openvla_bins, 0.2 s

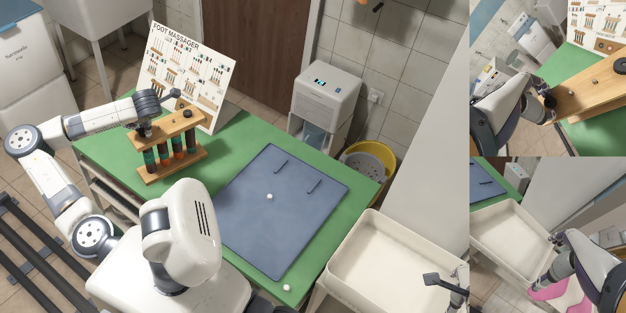R 482 311 938, 0 65 76, 48 -67 57, 96, tips 15 -12 123, 21 106 124, 4 106 125, -13 107 122, -28 104 102. L -289 -81 1336, 0 65 76, 63 59 -50, 34, tips 15 -22 124, 23 -71 125, 6 -71 125, -10 -40 66, -22 -39 59. Base. Camera 1186, 0 -65 -76

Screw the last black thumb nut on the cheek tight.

128 128 128 128 128 128 255 128 128 128 128 128 128 128 128 128 128 128 128 128 128 128 128 128 128 128 129 129 68 128 124 128 128 132 128 128 131 128 128 128 128 128 128 128 128 128 128
